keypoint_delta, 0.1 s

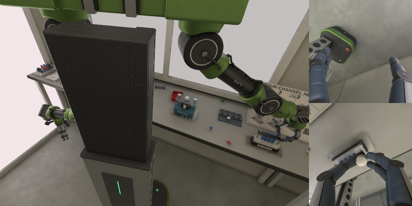R 749 691 598, 0 100 0, 60 0 -80, 26, tips 0 -22 146, 12 21 147, -12 21 147. L -588 898 774, 23 97 -8, -30 15 94, 126, tips 0 75 145, 12 -74 147, -12 -74 147. Base. Camera 1663, 2 63 78, 100 -4 0

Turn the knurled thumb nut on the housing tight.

R501500499507500493493500509t500505500i500494500m500495500 L500500500500500500500500500 B500500500
